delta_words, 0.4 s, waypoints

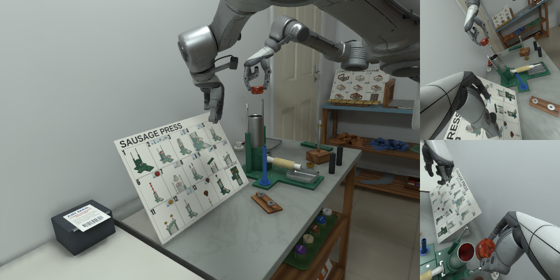R 170 124 1055, 0 100 0, -100 0 6, 27, tips 13 18 134, 16 76 136, 7 48 68, -11 47 60. L 9 180 768, 0 100 0, -21 0 -98, 20, tips 16 -25 122, 17 -76 123, 7 -47 80, -11 -43 71. Base. Camera 1202, -2 30 96, 100 7 0

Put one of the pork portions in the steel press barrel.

R left 10 down 7 near 23 tipaway 0 close 15t499515498i502485496m500500500r500500500 L right 0 tipaway 0 close 1i500500500m500500500r500500500 B500500500
